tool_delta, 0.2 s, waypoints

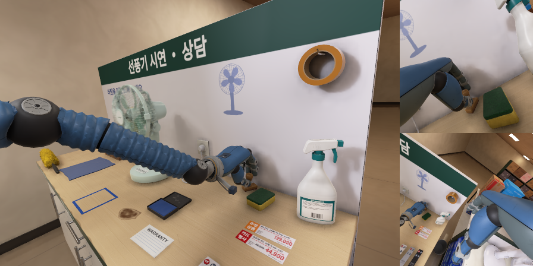R 219 -272 266, 0 100 0, 69 0 73, 154, tips 26 -17 196, 37 167 199, 7 168 200, -22 168 194. L 174 387 742, 42 79 45, -54 62 -57, 25, tips 27 -48 198, 37 -98 200, 7 -99 200, -22 -95 194. Camera 452, -2 24 97, 100 9 0

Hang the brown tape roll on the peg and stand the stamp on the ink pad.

R500501500500500500500 L500500500500500500483t501487497i500506498m500505498r500503500
